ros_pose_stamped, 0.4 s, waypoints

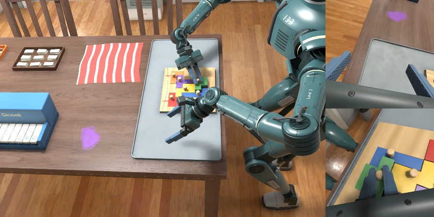R 428 -16 53, -41 60 -69, 83 55 -2, 14. L 515 325 149, 75 4 -66, 3 -100 -2, 110. Base. Camera 393 1077 1073, 12 -67 -74, -99 -9 -8
right_pose: {position: {x: 0.4278, y: -0.0163, z: 0.0527}, orientation: {x: -0.439, y: -0.808, z: -0.180, w: 0.349}}
right_gripper: {position: 0.0138}
left_pose: {position: {x: 0.5149, y: 0.3253, z: 0.1488}, orientation: {x: -0.911, y: -0.012, z: -0.411, w: 0.015}}
left_gripper: {position: 0.1096}
base: {forward: 0.0000, left: 0.0000, turn_left: 0.000}

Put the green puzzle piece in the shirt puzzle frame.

right_pose: {position: {x: 0.4268, y: -0.0152, z: 0.0495}, orientation: {x: -0.444, y: -0.807, z: -0.178, w: 0.345}}
right_gripper: {position: 0.0002}
left_pose: {position: {x: 0.5148, y: 0.3254, z: 0.1488}, orientation: {x: -0.911, y: -0.012, z: -0.411, w: 0.015}}
base: {forward: 0.0000, left: -0.0001, turn_left: 0.000}
